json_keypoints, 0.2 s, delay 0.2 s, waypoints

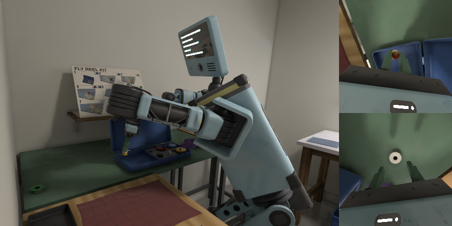R 501 -307 86, -1 -1 -100, 25 -97 1, 60. L 500 202 93, 21 15 -97, 57 -82 0, 20. Base. Camera -18 959 432, 36 -91 -18, -92 -38 5
{"right": {"points": [501.8, -305.7, 205.8, 490.8, -267.8, 85.5, 511.0, -345.6, 86.0]}, "left": {"points": [474.8, 184.1, 208.9, 511.9, 185.5, 93.0, 489.1, 218.7, 93.1]}, "base": [0.0, 0.0, 0.000]}

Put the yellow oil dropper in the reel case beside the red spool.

{"right": {"points": [502.3, -305.9, 205.8, 491.5, -268.0, 85.5, 511.7, -345.8, 86.0]}, "left": {"points": [449.2, 87.1, 218.8, 485.8, 89.8, 103.0, 464.5, 120.9, 103.1]}, "base": [-0.1, -0.2, 0.000]}
